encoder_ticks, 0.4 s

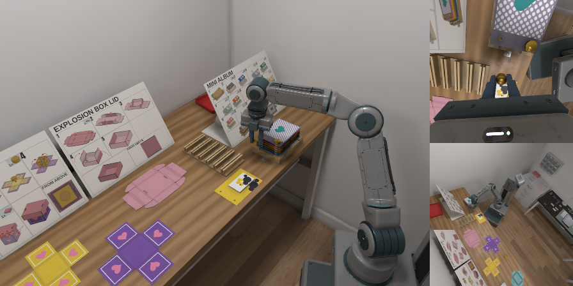R joints 69 31 64 76 -27 89 -90, 512 -252 124, 0 0 -100, -99 15 0, 23. Torso joints 230. Base. Camera 363 725 924, 24 -74 -63, -96 -27 -5
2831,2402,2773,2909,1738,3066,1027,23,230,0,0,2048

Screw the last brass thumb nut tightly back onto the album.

2915,2489,2900,2865,1628,3128,420,17,229,0,0,2048
